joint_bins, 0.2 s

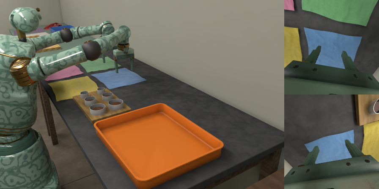R joints 125 16 -99 59 -113 114 -85, 675 -130 103, -2 0 -100, -100 1 2, 86. L joints 118 15 -86 59 -129 123 -89, 673 117 97, -2 0 -100, 100 -2 -2, 68. Torso joints 125. Base. Camera 134 -1496 606, 39 82 -41, 90 -44 -4

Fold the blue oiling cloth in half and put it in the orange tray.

128 128 128 128 128 128 128 198 128 127 128 127 128 128 128 157 128 133 116 138
